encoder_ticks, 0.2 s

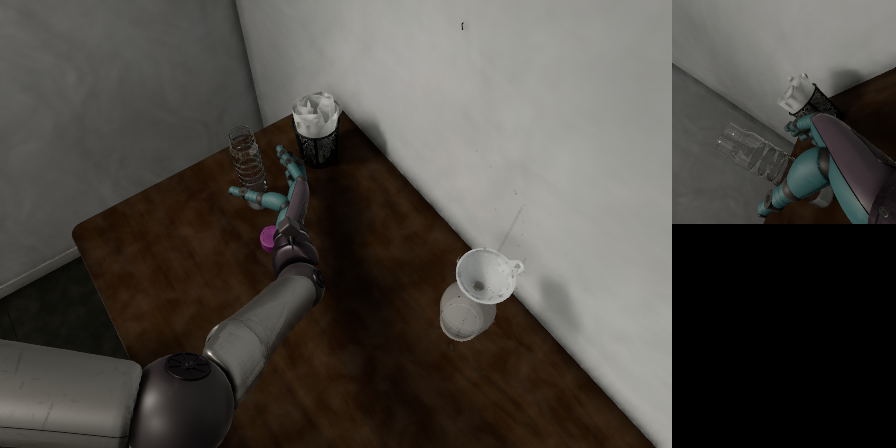R joints 36 109 48 64 46 51 -61, 582 177 113, -25 97 -2, 97 25 -4, 96, tips 15 -12 123, 21 106 124, 4 106 125, -13 107 122, -27 101 104. Torso joints 764. Camera 408 -361 851, 26 43 -86, 83 -56 -3
2461,3294,2590,2777,2574,2633,1350,96,15,-12,123,21,106,124,4,106,125,-13,107,122,-27,101,104,764

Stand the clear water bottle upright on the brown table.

2474,3293,2557,2691,2548,2721,1408,96,15,-12,123,21,106,124,4,107,125,-13,107,122,-28,104,102,764
